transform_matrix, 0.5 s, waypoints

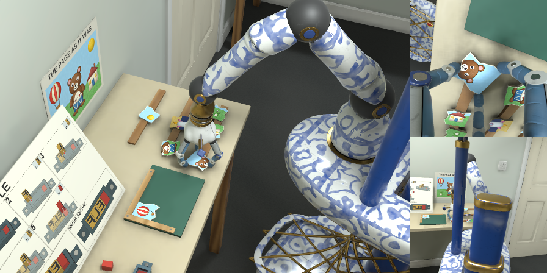R 391 278 17, 0 1 -100, 98 18 1, 66, tips 0 -40 146, 36 20 146, -36 21 146. Camera -217 1093 1164, 41 -56 -72, -78 -63 5
matrix: -0.184 0.983 0.005 0.391 0.983 0.184 0.008 0.278 0.007 0.006 -1.000 0.017; gripper: 0.066; thumb: 0.000 -0.040 0.146; index: 0.036 0.020 0.146; middle: -0.036 0.021 0.146

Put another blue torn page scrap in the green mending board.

matrix: -0.184 0.983 0.006 0.391 0.983 0.184 0.010 0.277 0.009 0.008 -1.000 0.043; gripper: 0.051; thumb: 0.000 -0.038 0.147; index: 0.034 0.019 0.146; middle: -0.033 0.019 0.146
